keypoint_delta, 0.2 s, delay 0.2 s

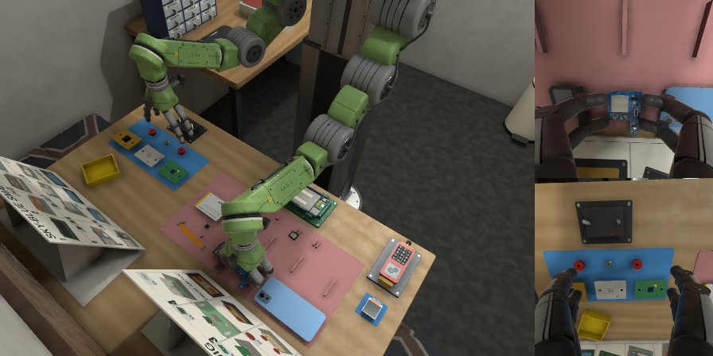R -289 783 817, 0 100 0, 79 0 -61, 126, tips 18 -74 147, 18 74 147, -18 74 147, -18 -74 147. L -41 874 393, 0 100 0, 79 0 -61, 39, tips 18 28 130, 18 -28 130, -18 -27 130, -18 28 130. Base. Camera 889, 1 79 62, 100 -1 0

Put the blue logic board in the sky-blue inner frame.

R500500500i500500500m500500500 L520476552496501504503500499t500499500i500501500m500500501r500500500 B500500500
